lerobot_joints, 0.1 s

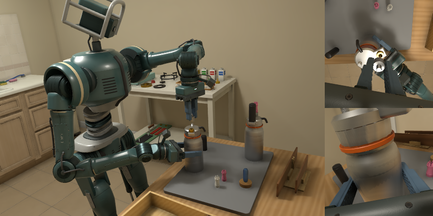R joints 3 17 -37 107 -138 20 -27, 450 34 104, 65 74 -16, 75 -66 0, 74. L joints 100 14 -93 86 -80 89 56, 464 0 264, 0 -2 -100, -28 -96 2, 20. Torso joints 476. Base. Camera 909 -864 631, -52 79 -32, 85 53 -9
{"right_j1.pos": 2.8, "right_j2.pos": 16.9, "right_j3.pos": -36.8, "right_j4.pos": 106.8, "right_j5.pos": -138.1, "right_j6.pos": 19.8, "right_j7.pos": -26.8, "right_grip.pos": 68, "left_j1.pos": 100.4, "left_j2.pos": 13.7, "left_j3.pos": -92.7, "left_j4.pos": 85.5, "left_j5.pos": -79.6, "left_j6.pos": 89.4, "left_j7.pos": 55.6, "left_grip.pos": 18, "t1.pos": 476.0, "forward.pos": 0.0, "left.pos": 0.0, "turn_left.pos": 0.0}

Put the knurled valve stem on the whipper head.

{"right_j1.pos": 2.8, "right_j2.pos": 16.9, "right_j3.pos": -36.9, "right_j4.pos": 106.6, "right_j5.pos": -138.0, "right_j6.pos": 19.5, "right_j7.pos": -26.9, "right_grip.pos": 60, "left_j1.pos": 101.3, "left_j2.pos": 20.9, "left_j3.pos": -94.3, "left_j4.pos": 96.5, "left_j5.pos": -78.9, "left_j6.pos": 87.8, "left_j7.pos": 64.5, "left_grip.pos": 0, "t1.pos": 476.1, "forward.pos": -0.1, "left.pos": 0.0, "turn_left.pos": 0.0}
